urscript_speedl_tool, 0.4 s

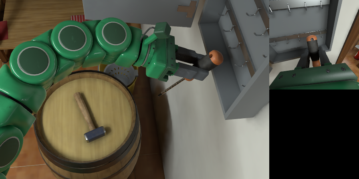R 171 550 372, 95 29 -7, -5 -10 -99, 33. Camera 1307, 4 87 49, 100 -4 0

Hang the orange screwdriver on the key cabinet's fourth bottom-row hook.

speedl(in_tool([-0.008, -0.006, 0.069, 0.02, 0.00, -0.01]), a=5)
rq_move(254)
